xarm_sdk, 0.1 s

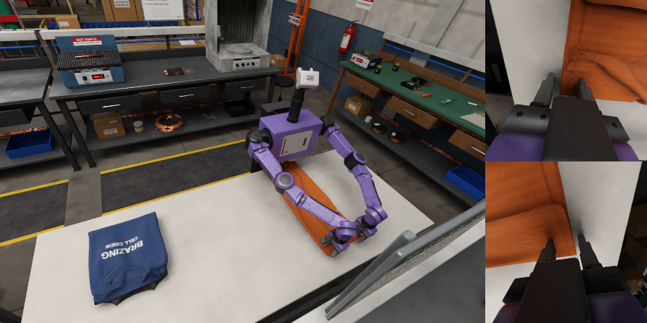R 651 -79 840, -3 0 -100, 100 1 -3, 46. L 646 109 842, -3 0 -100, -100 -1 3, 46. Base. Camera 939 -776 1909, -65 35 -67, 42 91 7
right.set_servo_cartesian([650.5, -78.6, 840.3, -178.0, 0.0, 90.6])
right.set_gripper_position(417)
left.set_servo_cartesian([646.2, 109.3, 842.3, 178.4, 0.1, -89.5])
left.set_gripper_position(416)
base.move(0.0, 0.0, 0.0)

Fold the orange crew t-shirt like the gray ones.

right.set_servo_cartesian([649.0, -78.8, 833.0, -176.9, 0.0, 90.6])
right.set_gripper_position(372)
left.set_servo_cartesian([644.5, 110.2, 834.0, 177.3, -0.1, -89.5])
left.set_gripper_position(370)
base.move(-0.1, 0.0, 0.0)
